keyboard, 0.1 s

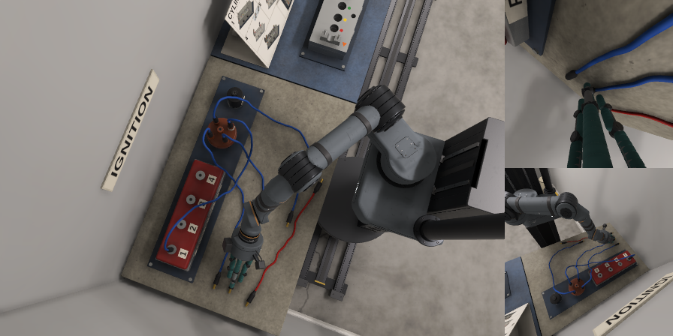R -88 1408 -126, -25 66 -71, 22 75 62, 30. Base. Camera 2286, -2 98 18, 100 2 0

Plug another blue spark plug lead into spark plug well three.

> f1
